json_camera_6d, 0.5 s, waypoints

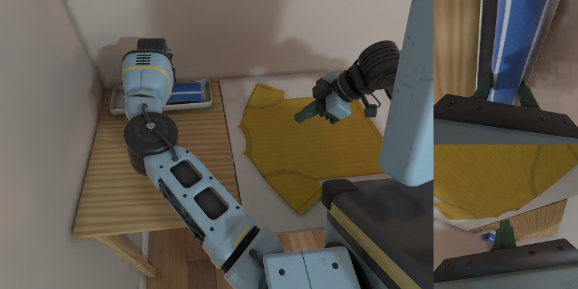R 219 -72 637, -51 40 76, -16 83 -54, 0. L -176 -185 844, -4 29 96, -8 -95 29, 50. Base. Camera 612, 0 -60 -80
{"right": {"position": [0.219, -0.072, 0.637], "rotation": [0.845, 0.395, 0.360, -0.157, 0.827, -0.540], "gripper": 0.000}, "left": {"position": [-0.176, -0.185, 0.844], "rotation": [-0.996, 0.070, -0.060, -0.085, -0.953, 0.290], "gripper": 0.050}, "base": [0.000, 0.000, 0.000]}

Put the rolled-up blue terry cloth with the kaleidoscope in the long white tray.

{"right": {"position": [0.219, -0.072, 0.637], "rotation": [0.844, 0.398, 0.359, -0.158, 0.825, -0.543], "gripper": 0.000}, "left": {"position": [-0.175, -0.179, 0.847], "rotation": [-0.996, 0.070, -0.061, -0.087, -0.934, 0.348], "gripper": 0.040}, "base": [0.000, 0.000, 0.000]}
